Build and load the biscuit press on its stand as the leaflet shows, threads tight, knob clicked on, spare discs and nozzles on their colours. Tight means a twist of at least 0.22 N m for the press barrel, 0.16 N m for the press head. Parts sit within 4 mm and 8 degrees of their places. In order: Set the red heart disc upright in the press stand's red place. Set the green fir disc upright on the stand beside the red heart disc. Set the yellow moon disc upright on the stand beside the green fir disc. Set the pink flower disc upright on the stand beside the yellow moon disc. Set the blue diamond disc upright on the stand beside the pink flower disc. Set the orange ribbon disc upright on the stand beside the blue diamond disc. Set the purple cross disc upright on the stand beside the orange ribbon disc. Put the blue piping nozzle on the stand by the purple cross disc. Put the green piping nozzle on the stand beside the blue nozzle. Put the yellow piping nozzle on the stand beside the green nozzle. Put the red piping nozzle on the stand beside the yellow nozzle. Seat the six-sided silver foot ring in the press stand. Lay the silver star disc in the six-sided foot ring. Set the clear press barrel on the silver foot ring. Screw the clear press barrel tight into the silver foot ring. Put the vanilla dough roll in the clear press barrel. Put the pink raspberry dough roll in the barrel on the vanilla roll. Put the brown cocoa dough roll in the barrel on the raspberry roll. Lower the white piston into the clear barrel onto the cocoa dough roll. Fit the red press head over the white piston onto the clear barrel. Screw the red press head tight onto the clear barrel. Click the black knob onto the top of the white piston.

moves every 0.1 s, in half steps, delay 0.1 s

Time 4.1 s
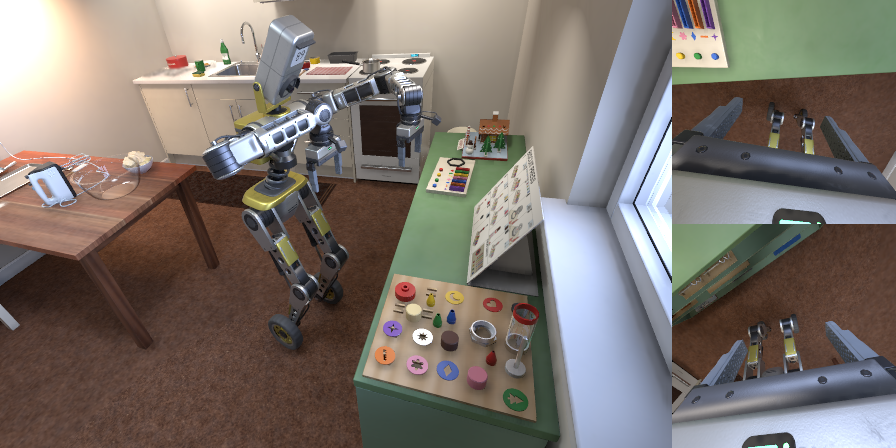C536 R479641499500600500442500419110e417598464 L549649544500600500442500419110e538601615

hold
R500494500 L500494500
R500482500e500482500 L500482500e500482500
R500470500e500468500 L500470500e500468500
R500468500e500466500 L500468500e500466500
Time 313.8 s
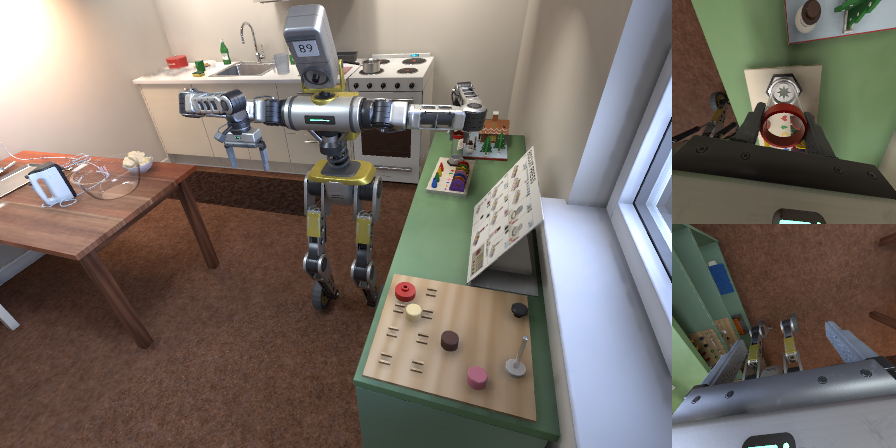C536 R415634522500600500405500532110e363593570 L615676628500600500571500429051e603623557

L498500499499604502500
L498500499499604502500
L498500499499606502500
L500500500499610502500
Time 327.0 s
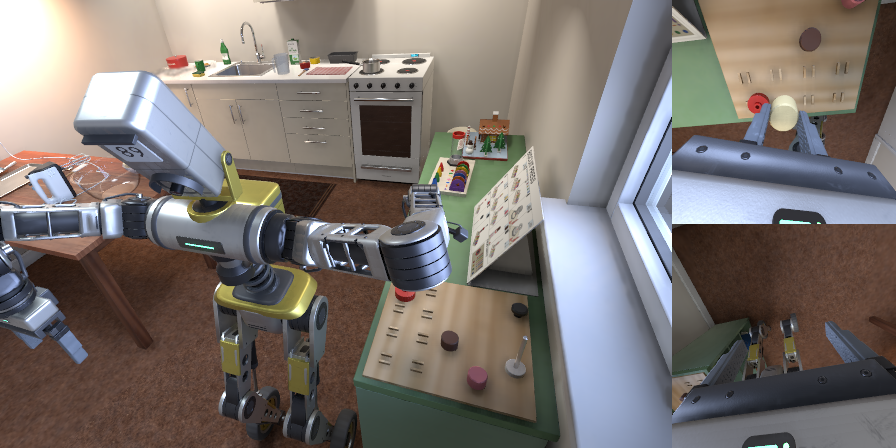C536 R358634351500600500405500532110e306592400 L536661416500600500439500420037e519587348

L502480499
L502494501
hold
hold
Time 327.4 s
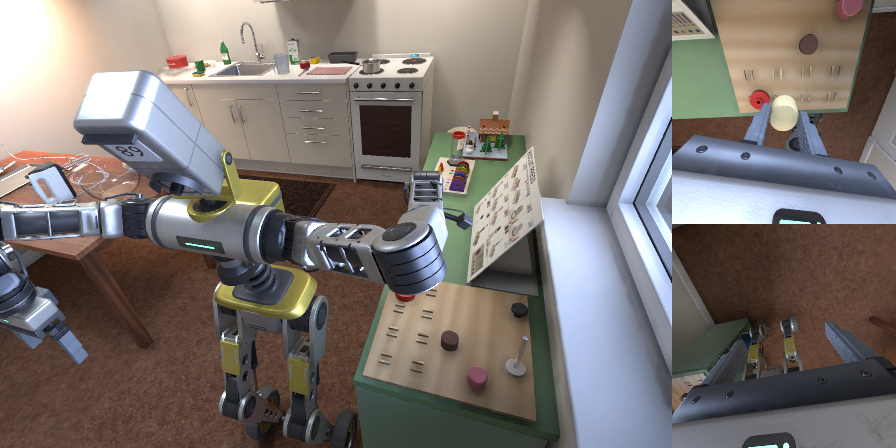C536 R358634351500600500405500532110e306592400 L536655415500600500442500418037e517587347

hold
B497500500
B492500500
B487500500
B482500500
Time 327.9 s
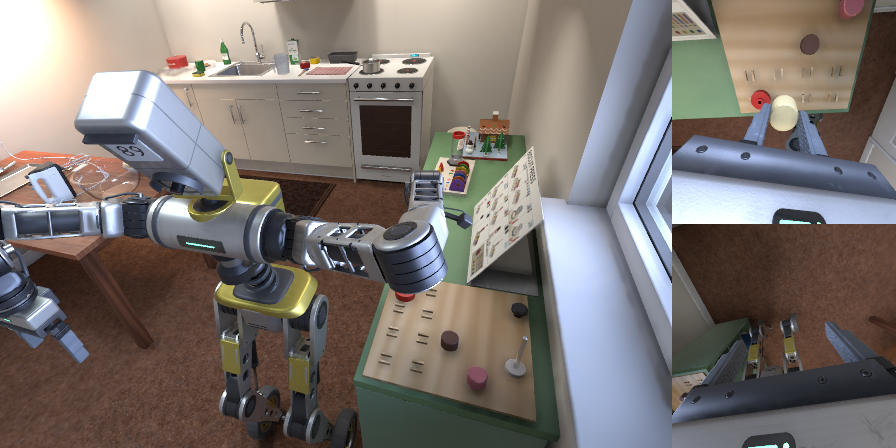C536 R358635352500600500405500532110e306592401 L537655416500600501442501418037e518587348

B476500499
B471500499
B466500500
B462500500
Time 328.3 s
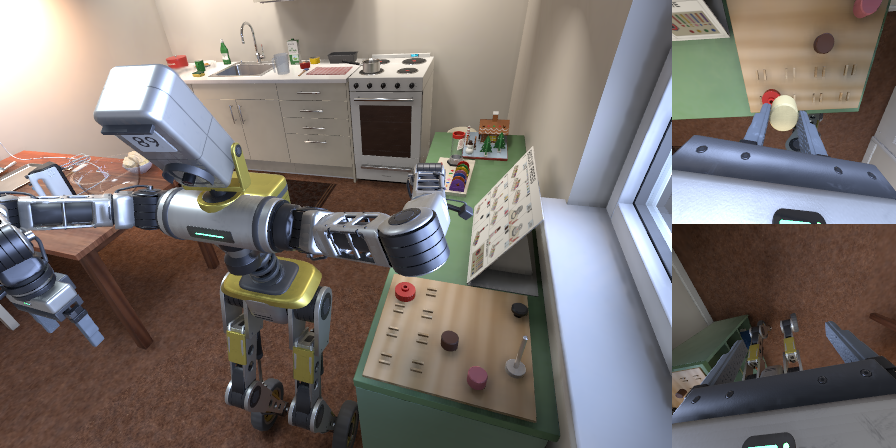C536 R361634362500600500405500532110e309592411 L540655425500600500442501419037e521587357

B457500499
B453500499
B449500499
B445500499
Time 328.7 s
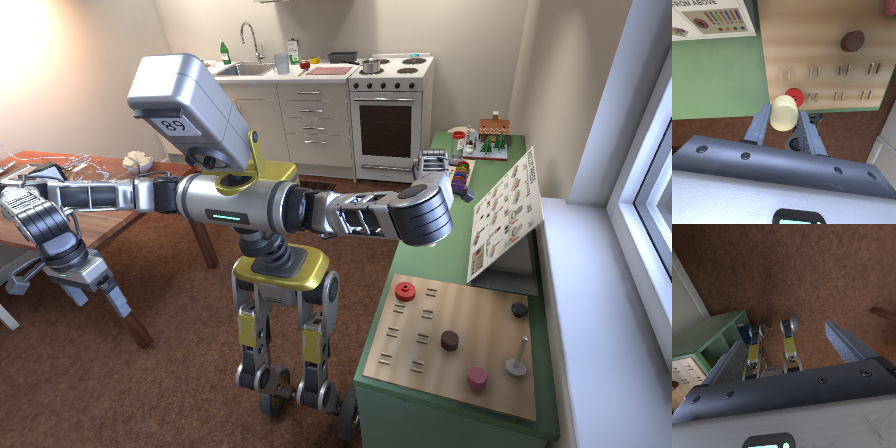C536 R366634377500600500405500532110e315592428 L545655440500600500442501419037e526587374

B441500499
B438500499
B436500499
B433500499
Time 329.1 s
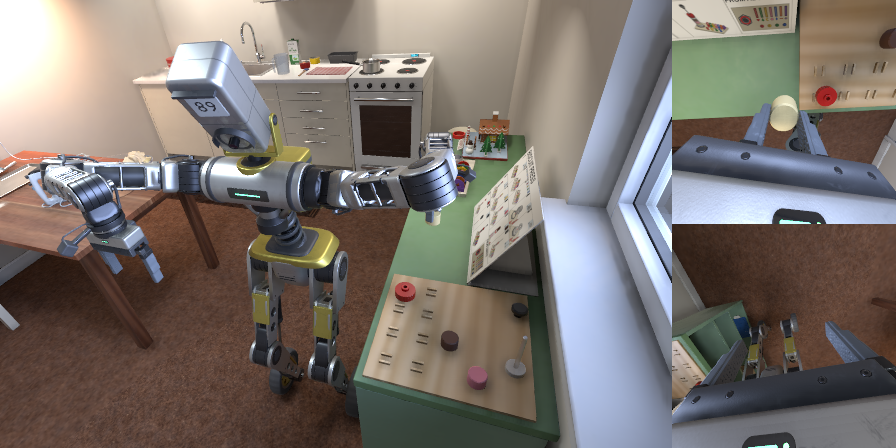C536 R375634403500600500405500532110e323592452 L554655466500600500442500419037e534587398

B431500499
B429500499
B427500499
B426500499
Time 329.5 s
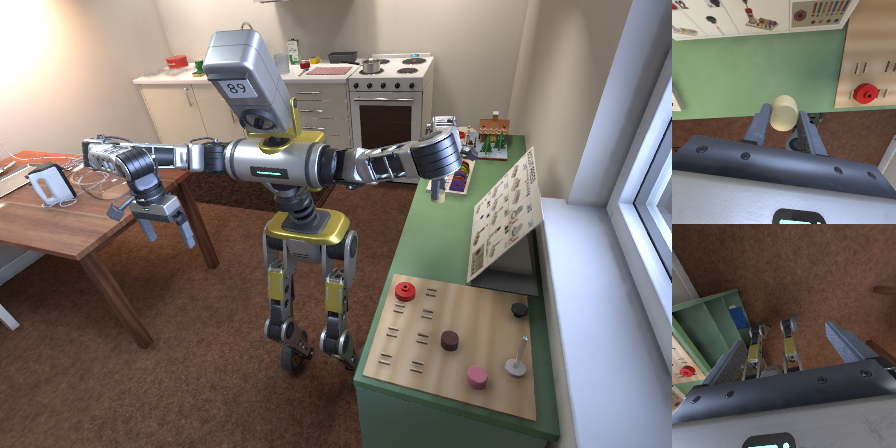C536 R383634428500600500406500533110e332592481 L562655490500600500441500419037e544587426

B425500499
B425500499
B425500499
B426501499
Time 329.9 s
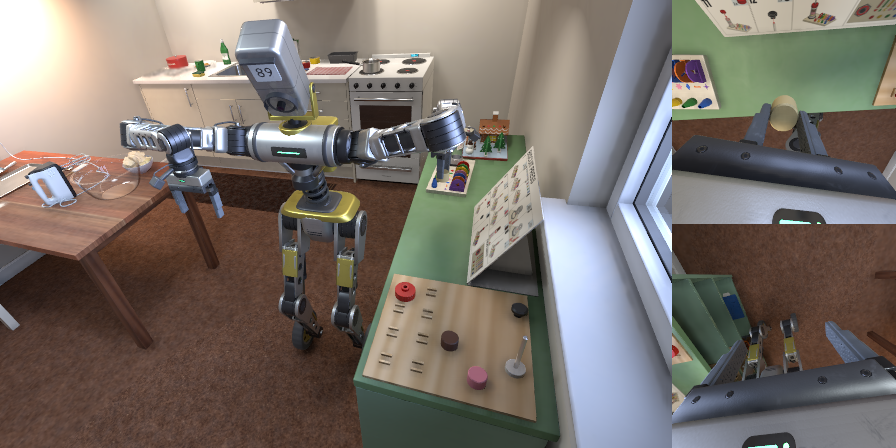C536 R394634463500600500406500533110e343592512 L574655524500600500441500419037e554587456

B426501498
B427500498
B429500499
B432500499
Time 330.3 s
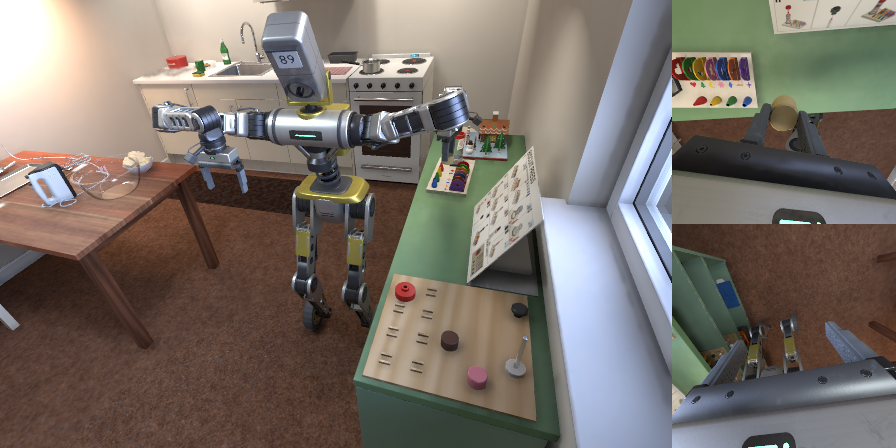C536 R404634489500600500406500533110e353592542 L584655550500600500441500419037e564587486

B434500499
B436500499
B439500499
B442500499
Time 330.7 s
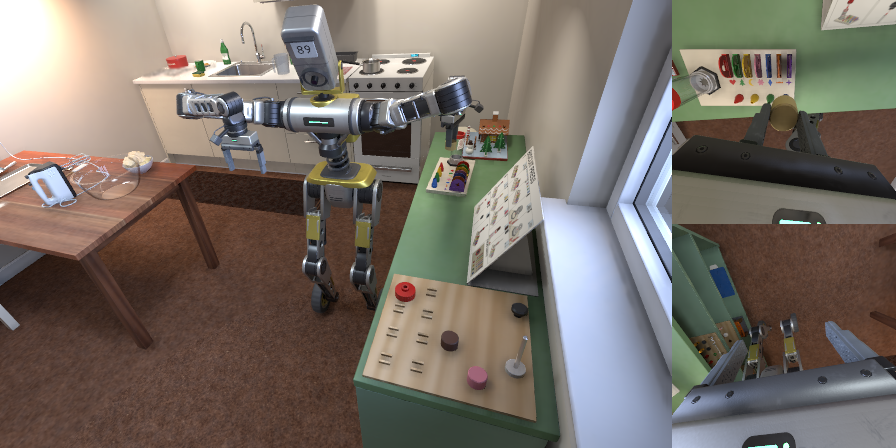C536 R414634521500600500406500534110e363592570 L594655581500600500441500420037e574587513

B446500499
B450500499
B454500500
B459500500
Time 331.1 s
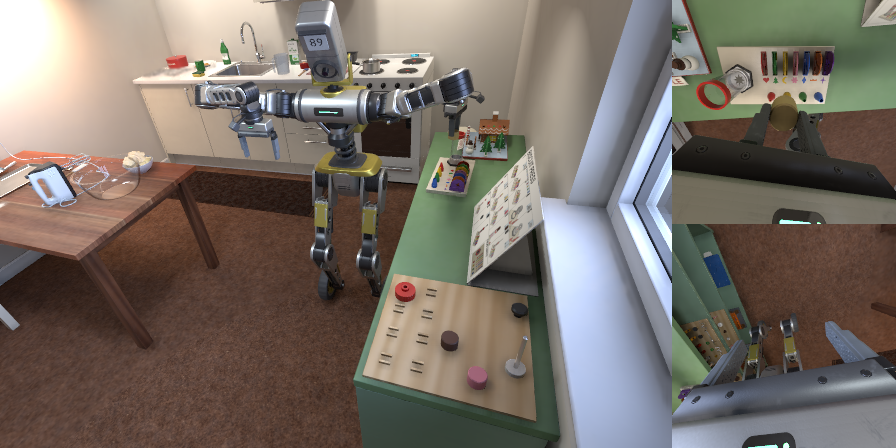C536 R421634541500600500406500534110e371592593 L601655601500600500440500420037e581587535

B464500499
B468500499
B473500500
B478500500
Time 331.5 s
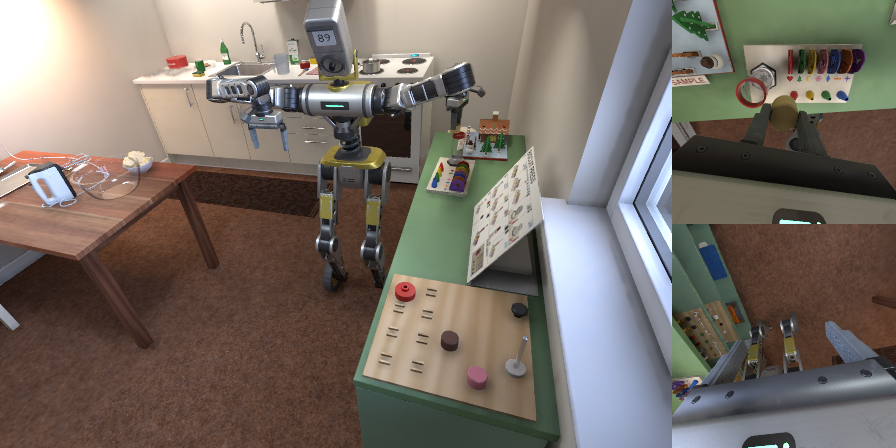C536 R427634559500600500406500534110e376592608 L608655618500600500440500420037e587587550

B483500500
B488500500
B494500500
hold
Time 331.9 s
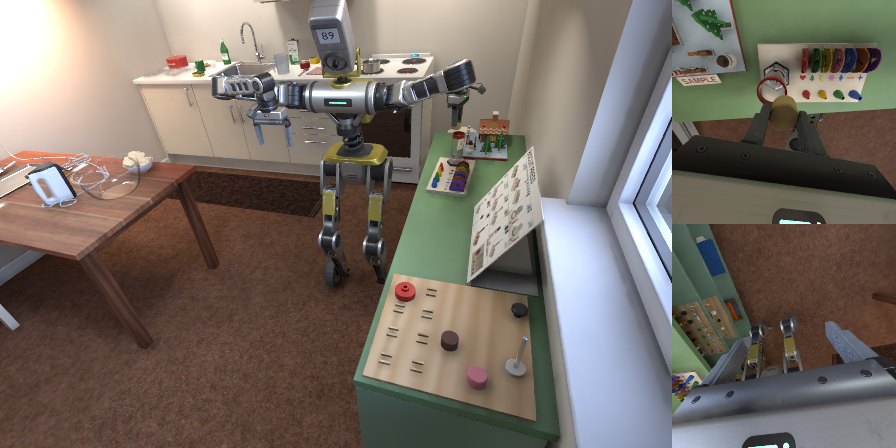C536 R430634566500600500406500534110e379592616 L610655625500600500440500420037e589587557

hold
hold
hold
L505500504500498500500
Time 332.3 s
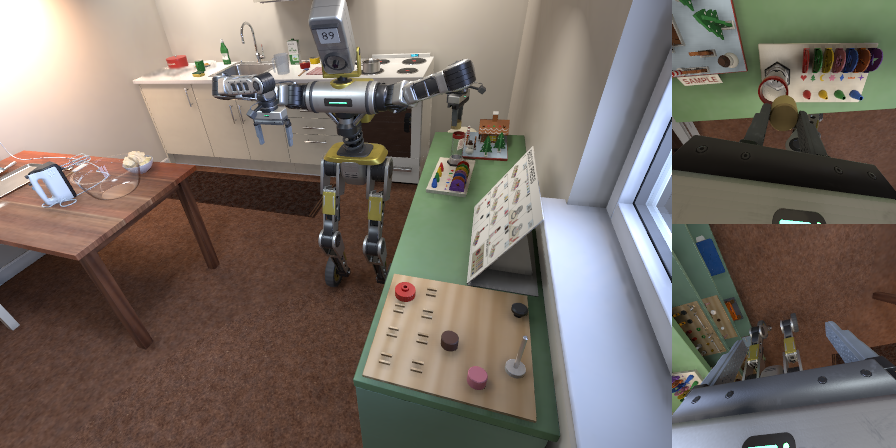C536 R430634566500600500406500534110e379592616 L611655625500600500440500420037e590587558

L512500508
L521500514500496500500
L526500518500494500500
L522500517500494500500
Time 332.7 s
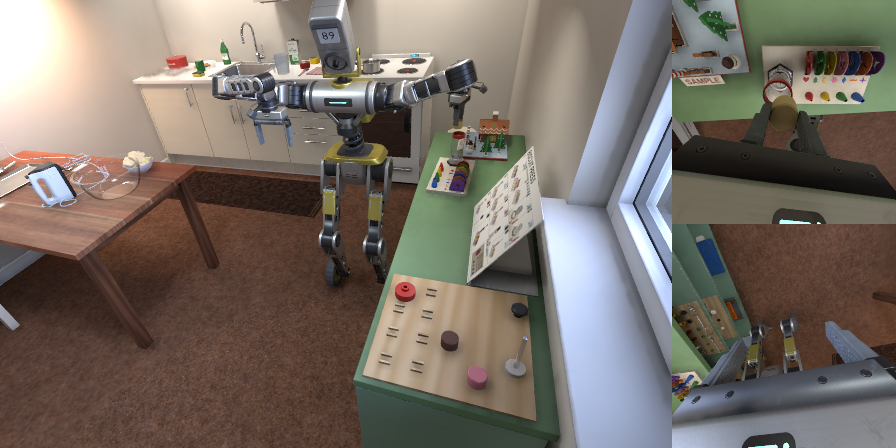C536 R430634566500600500406500534110e379592616 L613655627500600500442500419037e592587559

L514500510498496499500
L507500504
hold
hold
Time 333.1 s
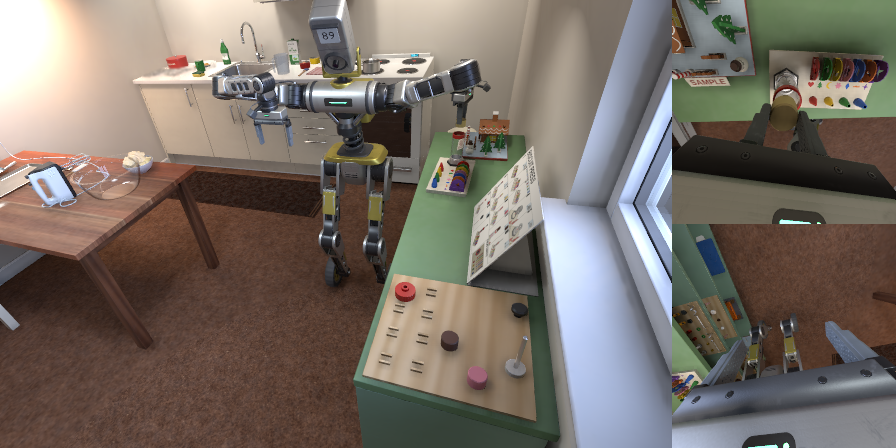C536 R430634566500600500406500534110e379592616 L616655630500600499444500417037e595589562

hold
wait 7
L497504497
L495510494502500501500
L493518494
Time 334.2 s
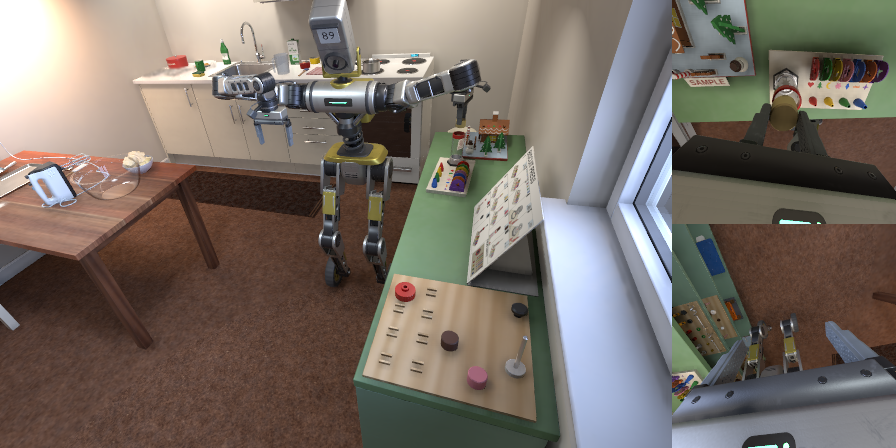C536 R430634566500600500406500534110e379592616 L616656629500600500444500417037e595588562

L493524494
L497524495
L499522498499500502500
L498522499
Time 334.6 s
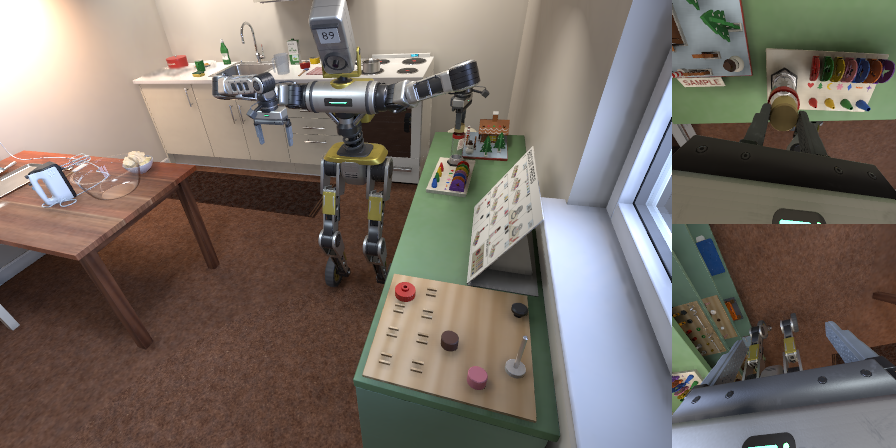C536 R430634566500600500406500534110e379592616 L615661628500600500444500417037e594588561

L500524500
L500522500
L500518500
L500512500
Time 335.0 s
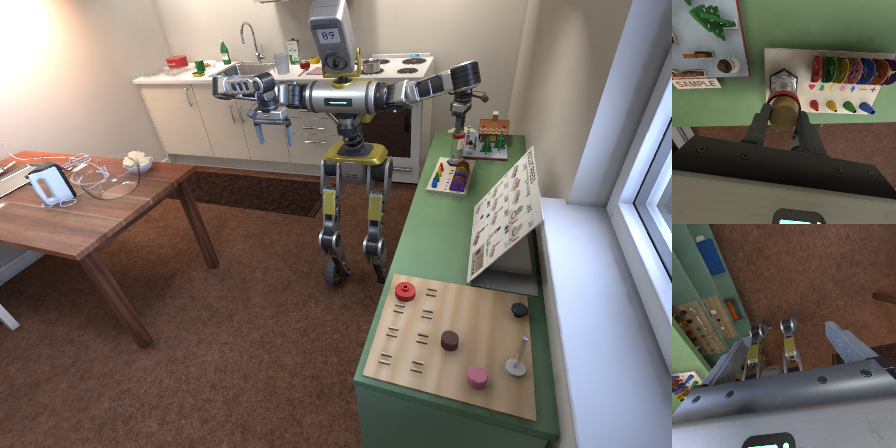C536 R430634566500600500406500534110e379592616 L615666628499600500444500417037e596589562

L500506500
L500502500
hold
hold
L500500500500500500517
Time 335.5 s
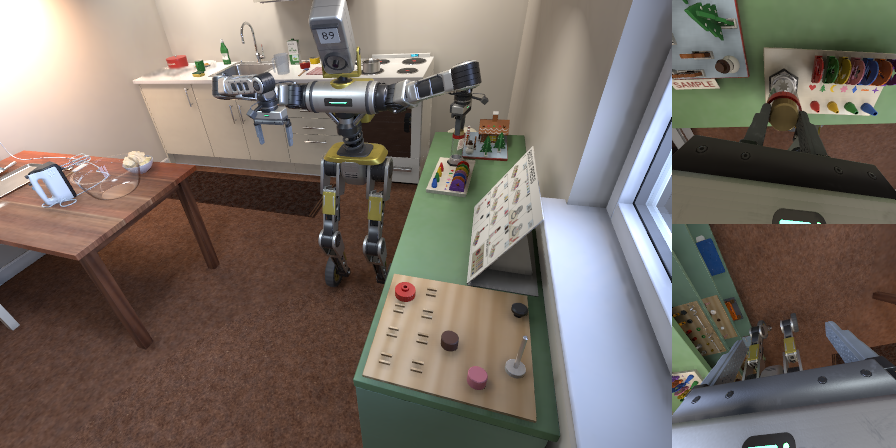C536 R430634566500600500406500534110e379592616 L615667628499600500444500417037e596589562

hold
hold
hold
L500496500
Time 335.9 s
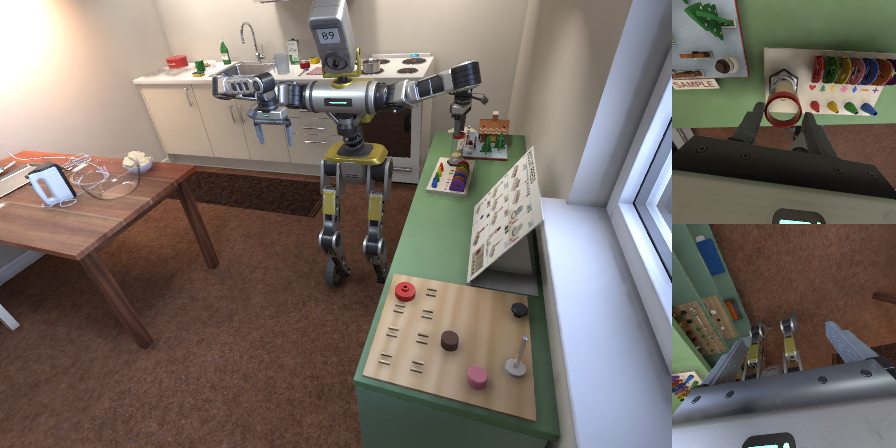C536 R430634566500600500406500534110e379592616 L615667628499600500444500417054e596589562

L500492500
L501480498
L502466494
L503466482500502500500
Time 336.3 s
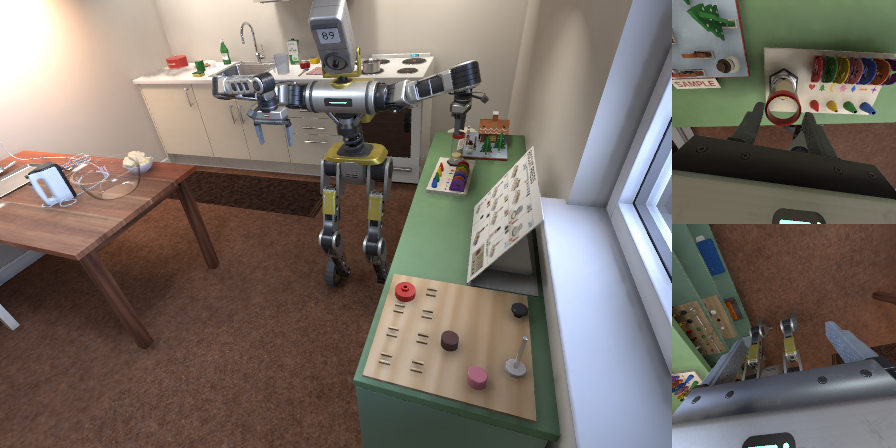C536 R430634566500600500406500534110e379592616 L615665628499600500444500417054e595589562

L507482462500504500500
L510504443500508500500
L513526427500510500500e449474475
L516538417500512500500e448476477
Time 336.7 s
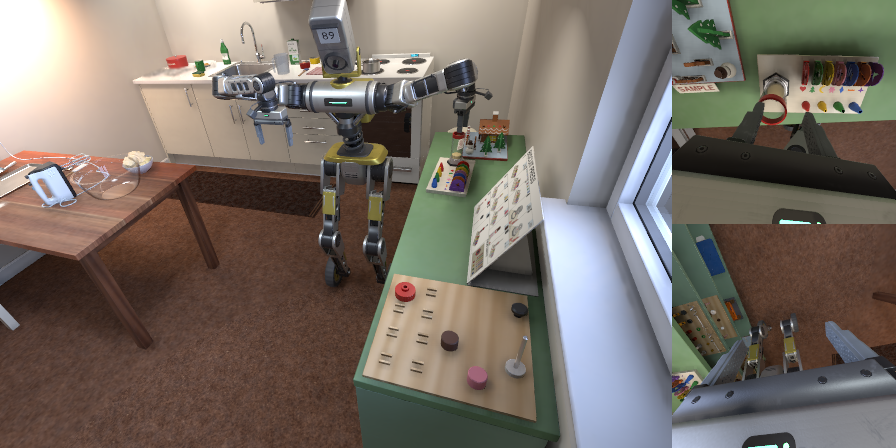C536 R430634566500600500406500534110e379592616 L617661620499600500442500419054e588586557

L516540415500512500500
L515540419500510500500e463490483
L515538421498510499500e472480496
L511530434498508499500e481482501
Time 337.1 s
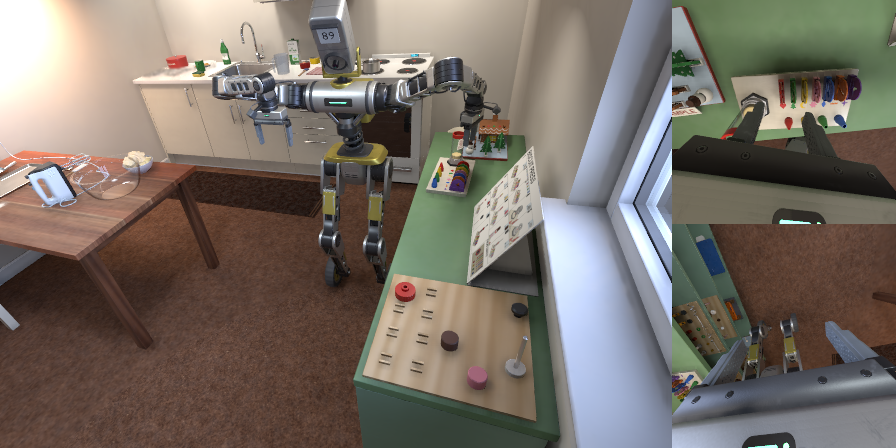C536 R430634566500600500406500534110e379592616 L620670603499600501435500424054e579583553

L507520456500506500500e491486504
L505510476
L503504490
hold
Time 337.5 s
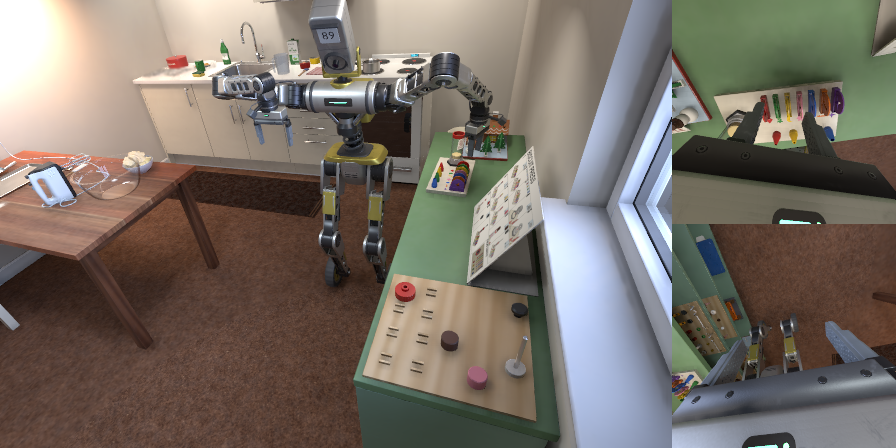C536 R430634566500600500406500534110e379592616 L622674592499600501432500427054e576580553

hold
hold
B503500500
B508500500
B513500500
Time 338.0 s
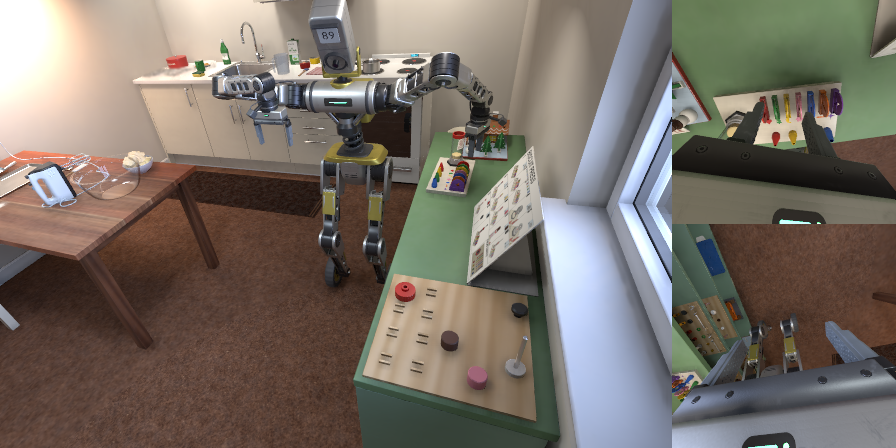C536 R430634566500600500406500534110e379592616 L622674592499600500432500427054e576580553

B518500500
B523500500
B528500500
B533500500
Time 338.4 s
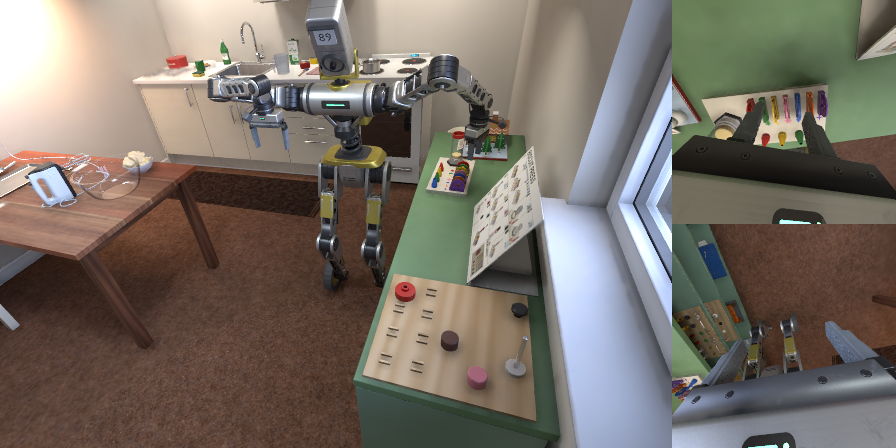C536 R427634558500600500406500534110e376592609 L619674584499600500432500427054e573580546

B538500500
B542500500
B546500500
B551500500
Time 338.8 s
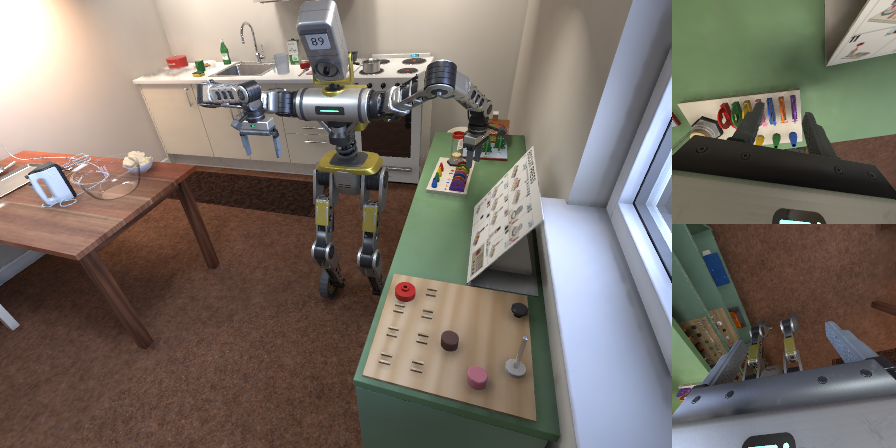C536 R421634542500600500406500534110e371592594 L613674568499600501432500427054e568580531

B555500500
B558500500
B561500500
B564500501
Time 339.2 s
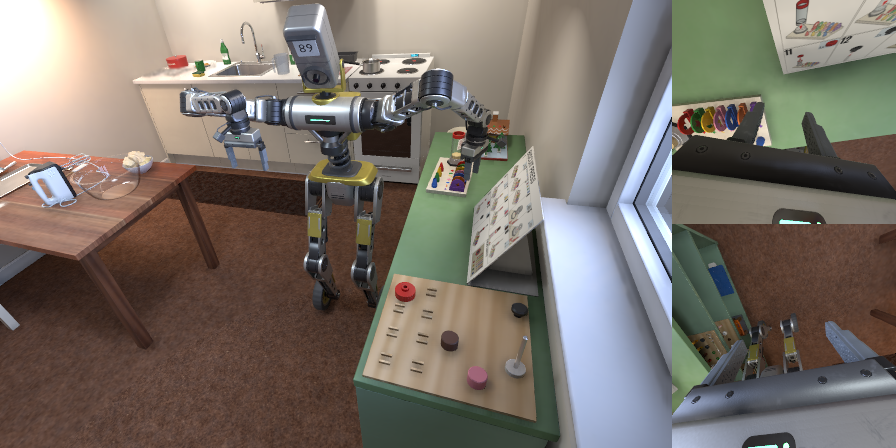C536 R413634519500600500406500534110e363592572 L605674545499600501432500427054e560580509

B566500501
B569500500
B571500500
B573500500
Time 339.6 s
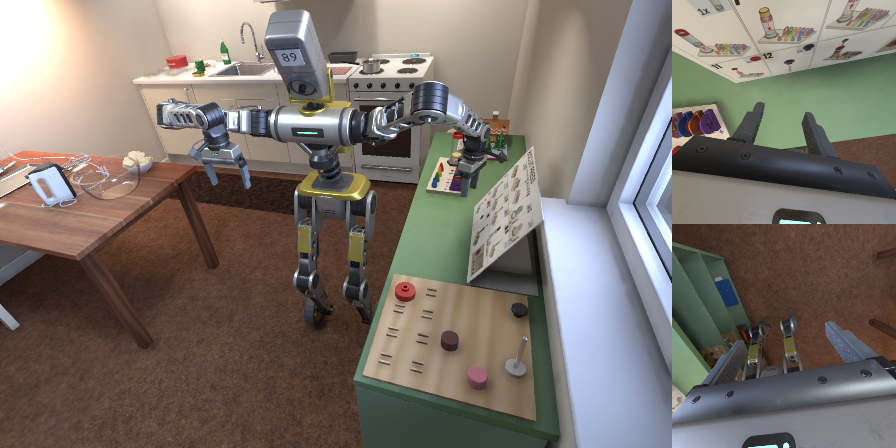C536 R403634492500600500406500534110e353592545 L595674518499600501432500427054e550580482

B574500500
B574500500
B575500500
B575500500
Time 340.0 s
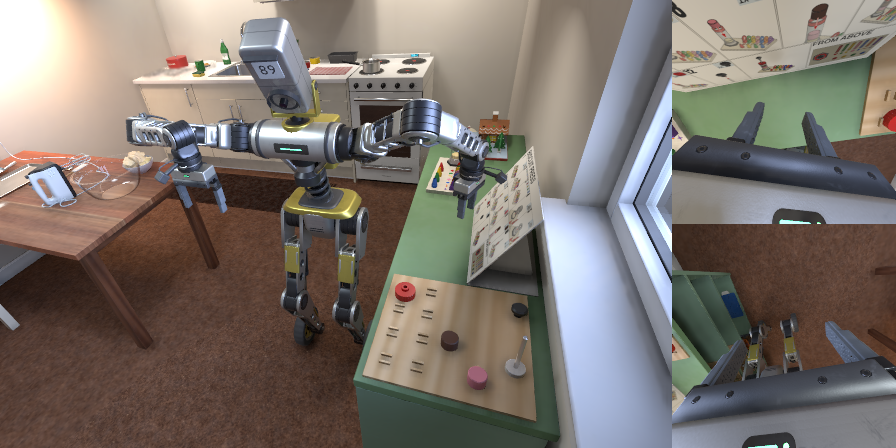C536 R392634461500600500406500534110e343592515 L584674487499600501432500427054e540580452

B575500500
B574500500
B573500500
B572500500
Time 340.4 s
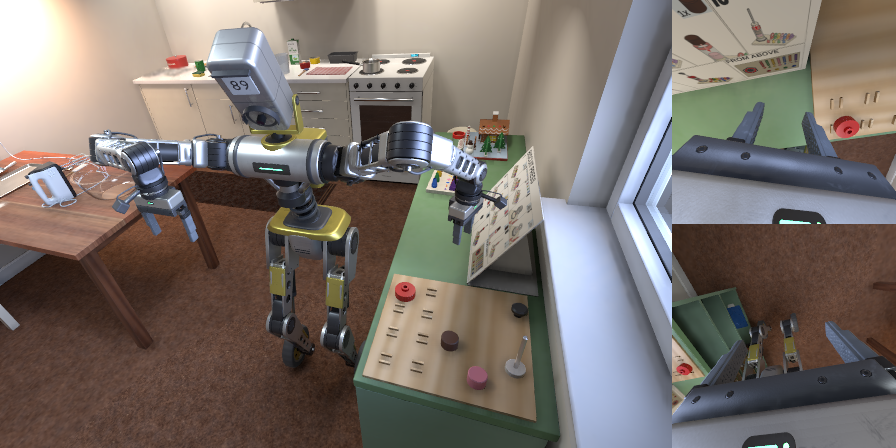C536 R383634435500600500406500534110e332592484 L574674461499600501432500427054e529580421

B570500500
B568500501
B565500501
B563500500
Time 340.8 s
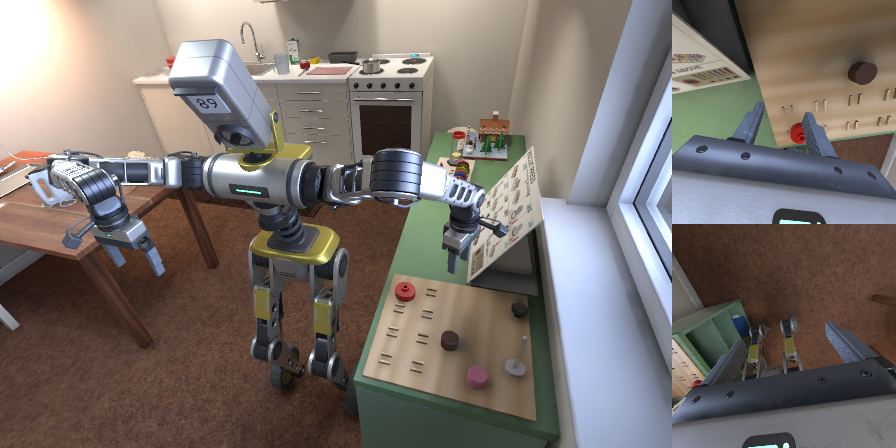C536 R371634402500600500406500534110e321592455 L563674429499600501432500427054e518580393

B560500500
B556500500
B552500500
B548500500
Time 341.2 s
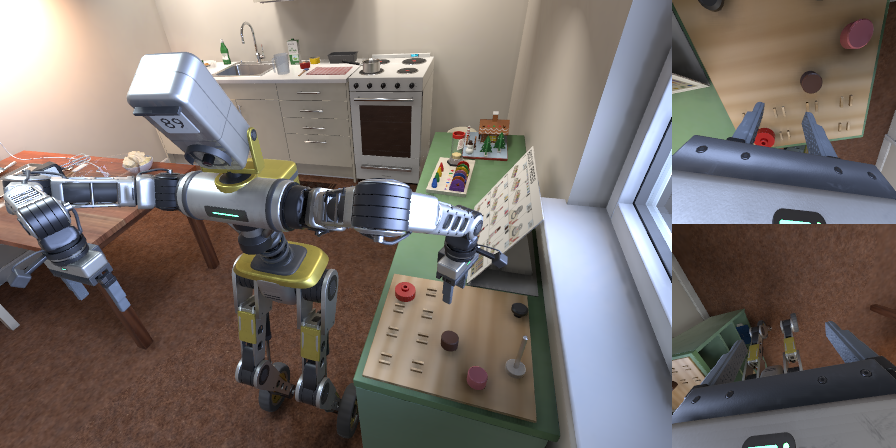C536 R363634378500600500406500534110e313592431 L554674405499600501432500427054e510580368

B544500500
B540500500
B536500500
B531500500
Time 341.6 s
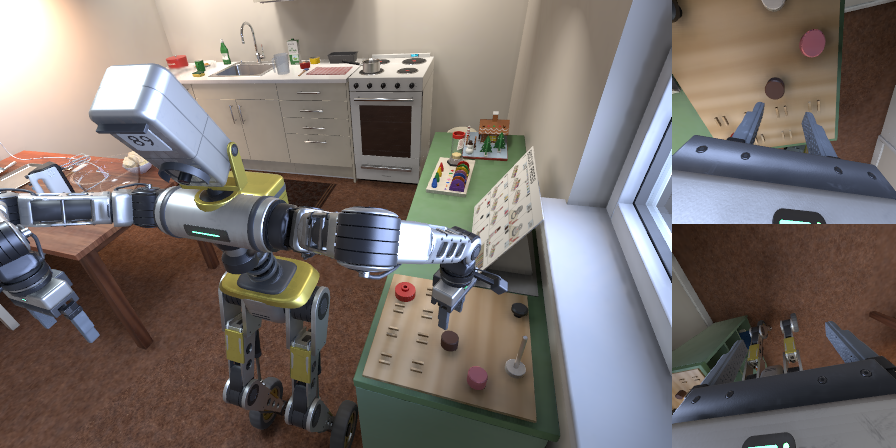C536 R356634361500600500406500534110e306592412 L548674387499600501432500427054e503580350

B526500500
B520500500
B515500500
B510500500
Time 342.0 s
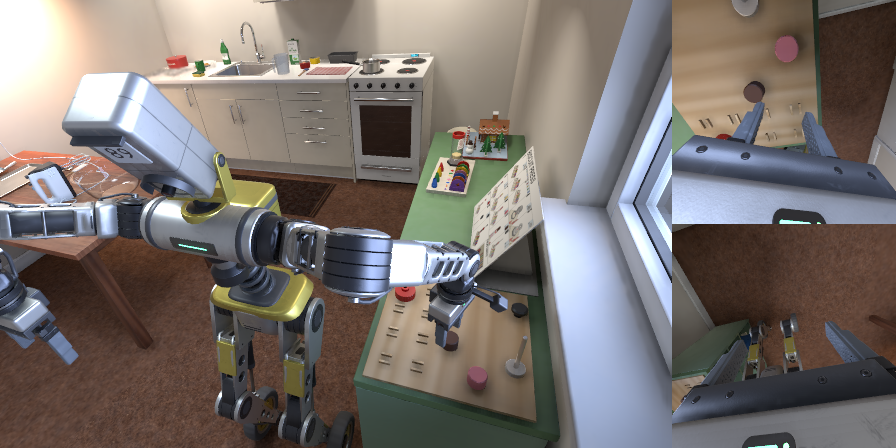C536 R353634351500600500406500534110e302592401 L544674377499600501432500427054e499580339

hold
hold
hold
hold
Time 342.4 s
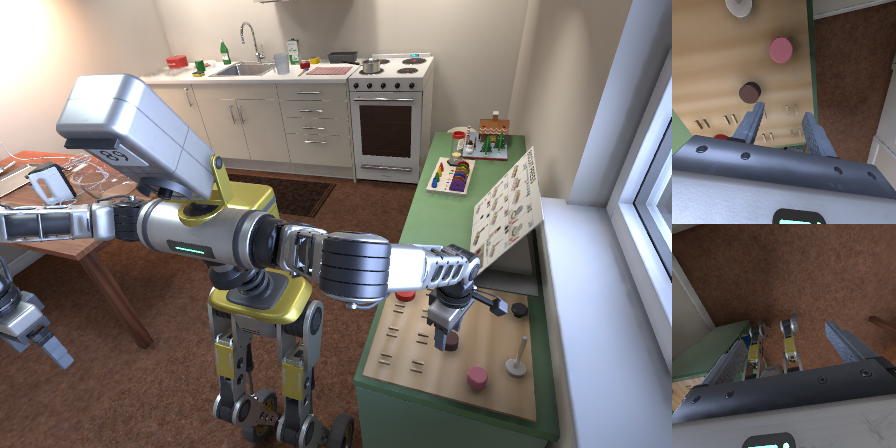C536 R352634350500600500406500534110e301592399 L544674376499600501432500427054e498580337

hold
L509506496500502500500
L521514492e519496514
L540528483500506500500e536500521
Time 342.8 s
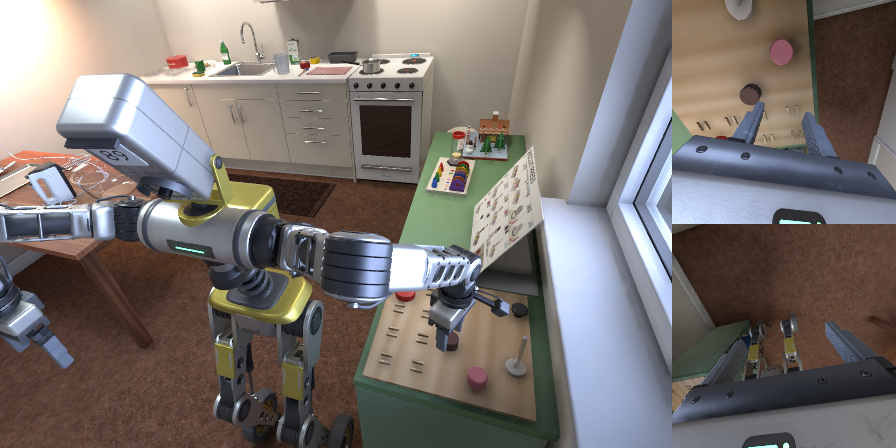C536 R352634350500600500406500534110e301592399 L545675376499600501431500427054e499580337

L559540477500508500500
L564544475501510498500
L560542474499508498500
L546532478498506499500e535520516
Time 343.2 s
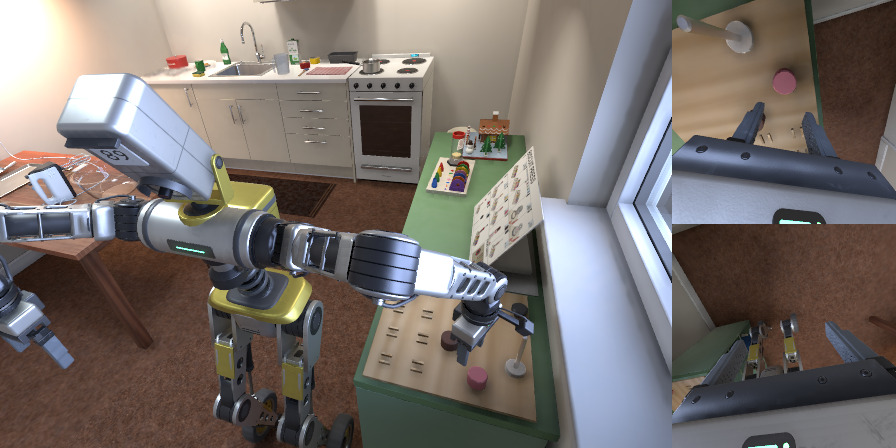C536 R353634350500600500406500534110e301592399 L557684371500600501427500432054e508583340

L529522486500504500500e525504520
L515512490
L507504496499502498500
hold
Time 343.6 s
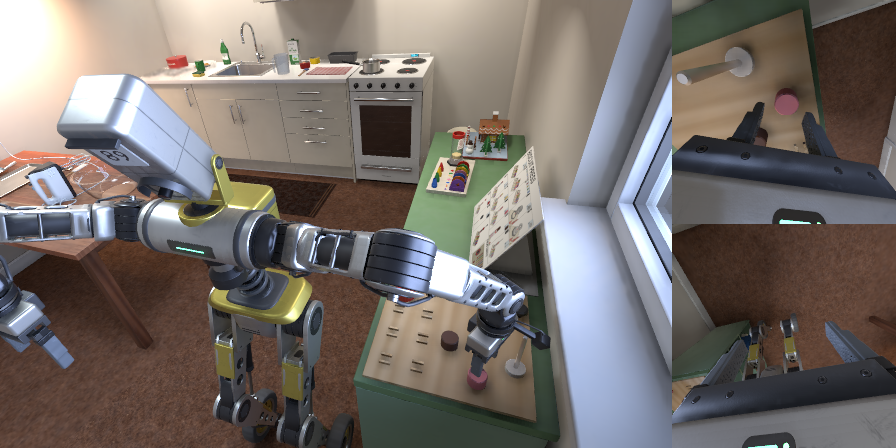C536 R352634350500600500406500534110e301592399 L563688368500600500425500433054e514586343

hold
hold
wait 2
L496506499
L494516498
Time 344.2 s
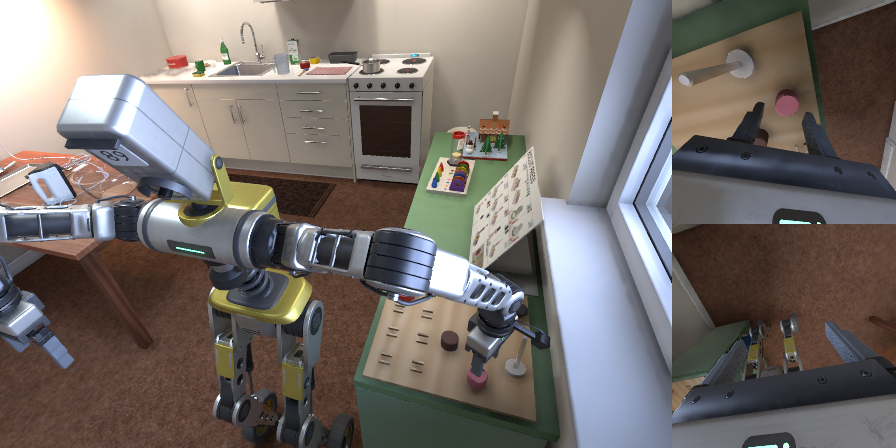C536 R352634350500600500406500534110e301592399 L563688368500600500425500434054e514586344

L492530500
L491540502
L492542500
L494538498
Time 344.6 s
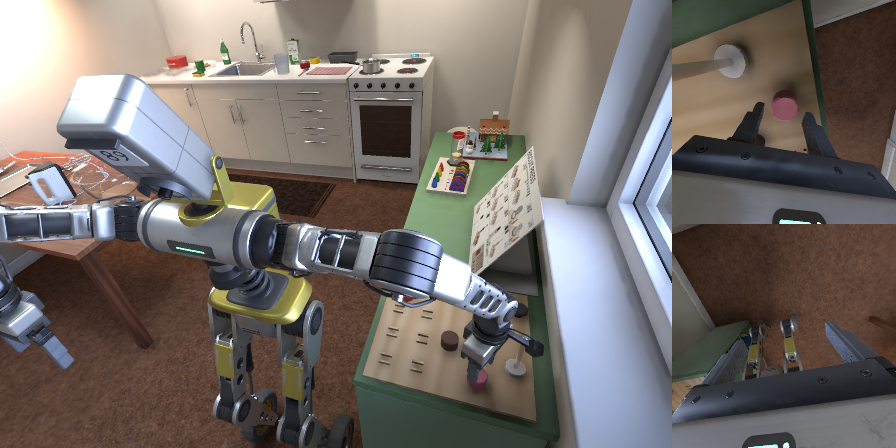C536 R352634350500600500406500534110e301592399 L561694368500600500425500434054e516588344

L498528499
L500520500
hold
L500504500
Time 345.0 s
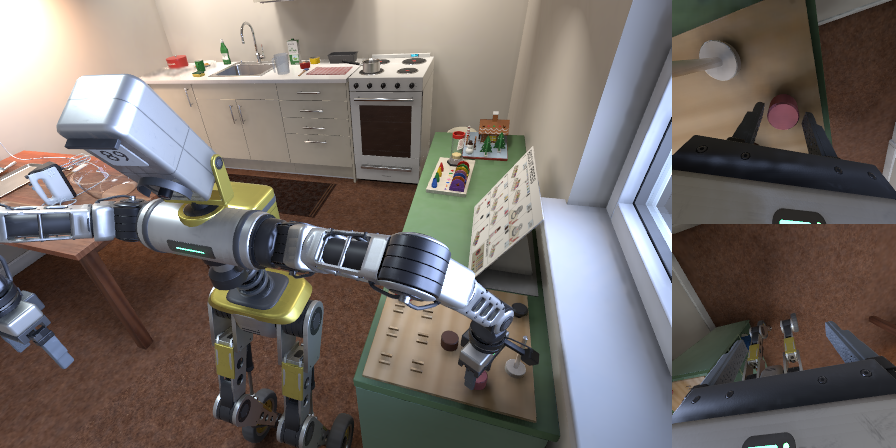C536 R352634350500600500406500534110e301592399 L561701368500600500425500434054e519591346

L500502500
L500502500499500502497
L500500500499500502496
hold
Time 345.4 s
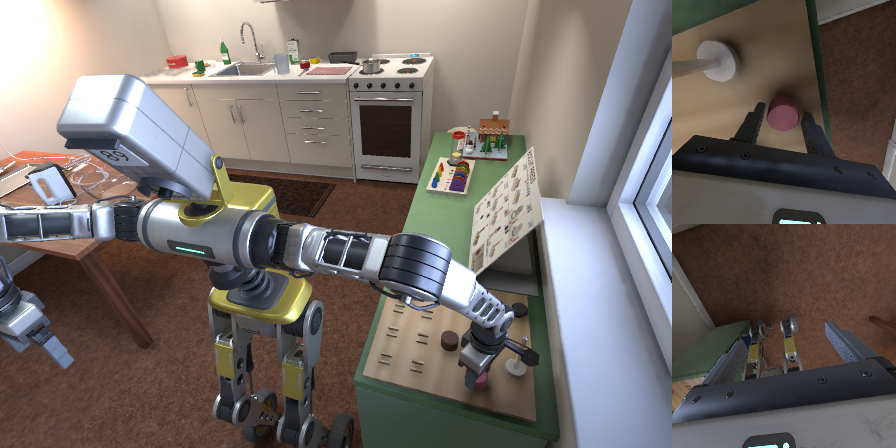C536 R352634350500600500406500534110e301592399 L561701367500600500425500434051e519591346

L500500500500500500497
L500500500
L500500500500500500497
hold
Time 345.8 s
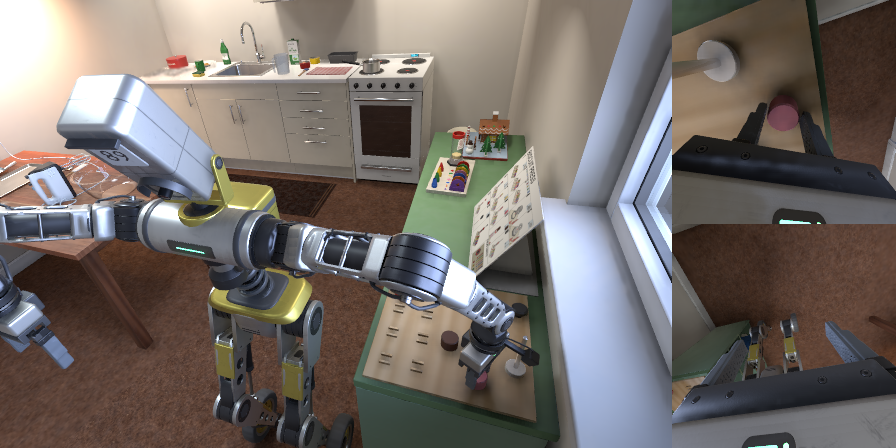C536 R352634350500600500406500534110e301592399 L561701367499600500425499434044e519591346

L500500500500500500497
hold
L500500500500500500497
hold
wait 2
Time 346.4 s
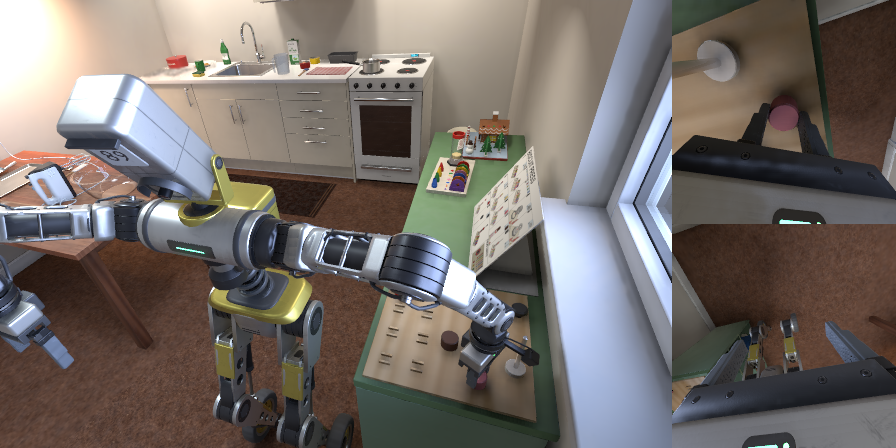C536 R352634350500600500406500534110e301592399 L561701367499600500425499434039e519591346

L500500500500500500497
L500500500500500500496
L500500500500500500508
hold
L500500500500500500508
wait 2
L500492500
L499482502500498500500
L494460507500492500500
